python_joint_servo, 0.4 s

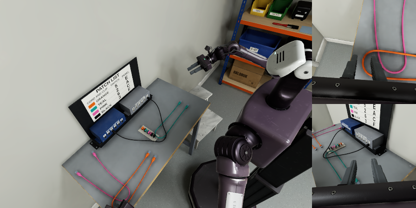R joints 37 63 -26 107 -52 19 -118, 555 -157 235, 42 82 -39, 89 -45 0, 30. L joints -46 41 66 94 -62 -9 -126, 321 667 44, 65 15 -75, 23 -97 1, 28. Torso joints 729. Base. Camera 42 587 965, 50 -41 -76, -69 -72 -6
right.servo_j([0.648, 1.095, -0.450, 1.868, -0.900, 0.324, -2.051])
right.gripper.move(0.030)
left.servo_j([-0.803, 0.723, 1.149, 1.638, -1.079, -0.165, -2.194])
left.gripper.move(0.028)
torso.move(0.729)
base.move(0.000, 0.000, 0.000)

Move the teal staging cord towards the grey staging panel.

right.servo_j([0.649, 1.094, -0.450, 1.867, -0.901, 0.323, -2.052])
left.servo_j([-0.832, 0.742, 1.291, 1.702, -1.213, -0.160, -2.109])
base.move(0.000, 0.000, -0.001)
